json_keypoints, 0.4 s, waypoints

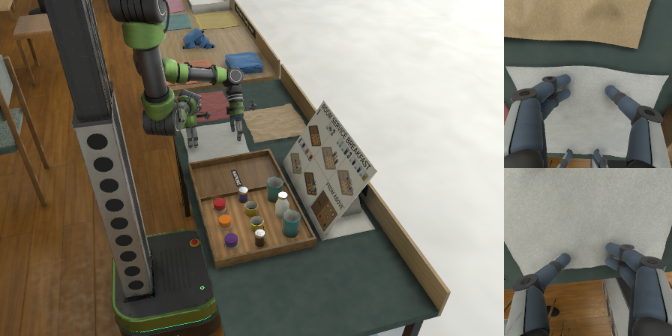R 195 185 24, 0 -1 -100, 1 -100 1, 51, tips 0 -35 145, 12 33 146, -12 33 147. L 389 193 25, 0 2 -100, 1 -100 -2, 50, tips 0 34 146, 12 -33 147, -12 -33 147. Base. Camera 105 -1379 1135, 17 76 -63, 98 -22 -1
{"right": {"points": [195.4, 186.7, 144.4, 195.0, 220.5, 24.0, 195.8, 149.8, 24.8], "thumb": [0.0, -34.7, 145.2], "index": [11.5, 33.4, 146.1], "middle": [-11.5, 33.0, 147.1]}, "left": {"points": [389.0, 190.9, 145.4, 389.6, 157.5, 24.9, 388.8, 227.9, 25.9], "thumb": [0.0, 34.1, 145.6], "index": [11.5, -33.4, 146.7], "middle": [-11.5, -33.4, 146.7]}, "base": [0.0, 0.0, 0.000]}

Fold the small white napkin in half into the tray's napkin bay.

{"right": {"points": [195.7, 186.5, 141.9, 195.3, 220.9, 21.5, 196.1, 149.4, 22.3], "thumb": [0.0, -35.3, 145.4], "index": [11.5, 33.7, 145.8], "middle": [-11.5, 32.9, 146.6]}, "left": {"points": [389.3, 190.7, 139.8, 389.9, 157.6, 19.3, 389.1, 227.4, 20.3], "thumb": [0.0, 33.8, 145.6], "index": [11.5, -33.9, 146.5], "middle": [-11.5, -33.9, 146.5]}}
